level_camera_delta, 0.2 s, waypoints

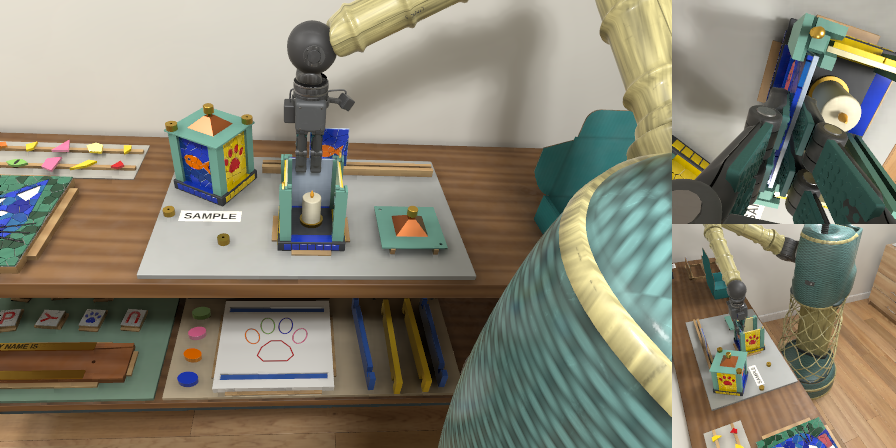R -21 515 810, 0 100 0, 6 0 -100, 6. Camera 1512, 4 64 77, 100 -7 0

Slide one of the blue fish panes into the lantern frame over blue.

R500499500500500500518
